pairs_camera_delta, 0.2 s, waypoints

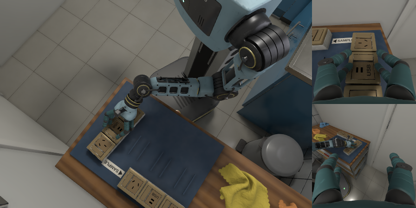R -247 -429 718, -9 97 23, -100 -8 -5, 112, tips 19 -66 131, 19 66 131, -19 66 131, -19 -66 131. L -168 100 916, -54 75 39, -76 -63 16, 55, tips 19 36 131, 19 -35 131, -19 -36 131, -19 34 131. Base. Camera 987, 2 -27 -96

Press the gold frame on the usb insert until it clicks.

R: position x=-1 y=+1 z=+0 rotation rx=+0.1 ry=+0.0 rz=+0.0 | L: position x=+1 y=+2 z=+7 rotation rx=+0.6 ry=+0.7 rz=-0.3 grip=+5 thumb thumb_x=+0 thumb_y=+6 thumb_z=+0 index index_x=+0 index_y=-6 index_z=+0 middle middle_x=+0 middle_y=-6 middle_z=+1 ring ring_x=+0 ring_y=+9 ring_z=+0 | base forward=+0 left=+0 turn_left=+0.0
